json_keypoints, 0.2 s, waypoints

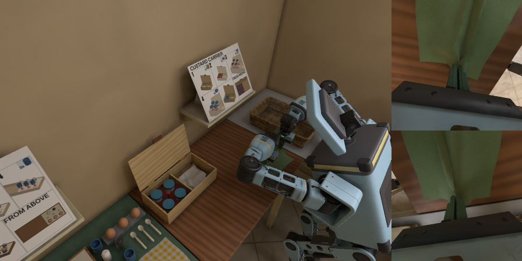R 430 -141 50, 0 0 -100, 100 4 0, 2. L 433 61 50, 1 0 -100, -100 0 -1, 2. Base. Camera 84 1054 1141, 51 -57 -65, -75 -67 0
{"right": {"points": [430.4, -141.1, 170.4, 419.0, -141.6, 50.4, 441.3, -140.7, 50.4]}, "left": {"points": [432.2, 60.8, 169.5, 421.9, 60.6, 49.5, 443.9, 60.7, 49.6]}, "base": [0.0, 0.0, 0.000]}

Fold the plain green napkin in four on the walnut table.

{"right": {"points": [428.7, -141.4, 186.0, 416.1, -142.2, 66.0, 441.2, -140.8, 65.9]}, "left": {"points": [431.1, 60.1, 186.1, 421.4, 60.2, 66.0, 441.4, 60.3, 66.1]}, "base": [0.0, 0.1, 0.000]}
